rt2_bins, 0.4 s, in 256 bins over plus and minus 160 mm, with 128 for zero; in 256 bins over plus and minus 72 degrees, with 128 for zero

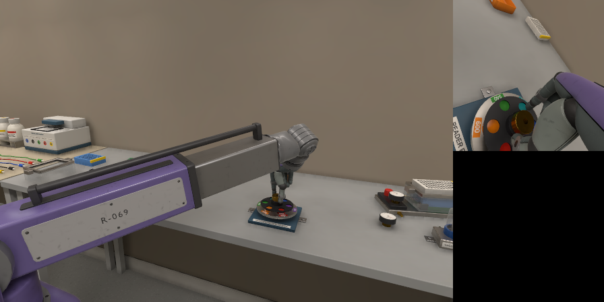R 655 -336 70, 0 -1 -100, 85 53 -1, 22, tips 15 19 122, 15 76 123, 6 36 87, -9 31 78, -18 32 70. Base. Camera -132 -501 431, 88 38 -27, 40 -92 0

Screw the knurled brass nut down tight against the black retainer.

0 127 128 128 128 128 127 207 128 130 128 128 119 128 128 128 128 128 128 128 128 128 128 128 128 128
